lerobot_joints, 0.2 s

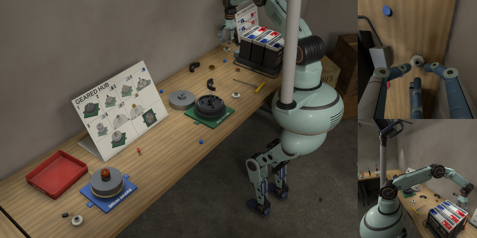R joints 16 54 59 2 59 4, 613 -180 73, 0 0 -100, 94 -35 0, 31, tips 0 -24 146, 20 12 147, -20 12 146. Torso joints 278. Base. Camera -760 1411 1133, 59 -50 -63, -66 -75 -1
{"j1.pos": 15.8, "j2.pos": 54.1, "j3.pos": 59.1, "j4.pos": 2.4, "j5.pos": 59.4, "j6.pos": 3.6, "grip.pos": 22, "thumb_x.pos": 0.0, "thumb_y.pos": -23.7, "thumb_z.pos": 146.2, "index_x.pos": 20.3, "index_y.pos": 12.0, "index_z.pos": 146.6, "middle_x.pos": -20.0, "middle_y.pos": 11.7, "middle_z.pos": 146.4, "t1.pos": 277.7, "forward.pos": 0.0, "left.pos": 0.0, "turn_left.pos": 0.0}

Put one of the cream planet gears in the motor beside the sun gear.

{"j1.pos": 15.9, "j2.pos": 55.0, "j3.pos": 59.3, "j4.pos": 2.4, "j5.pos": 58.4, "j6.pos": 3.5, "grip.pos": 22, "thumb_x.pos": 0.0, "thumb_y.pos": -23.8, "thumb_z.pos": 146.1, "index_x.pos": 20.3, "index_y.pos": 12.1, "index_z.pos": 146.5, "middle_x.pos": -20.0, "middle_y.pos": 11.8, "middle_z.pos": 146.4, "t1.pos": 277.7, "forward.pos": -0.1, "left.pos": 0.2, "turn_left.pos": 0.0}
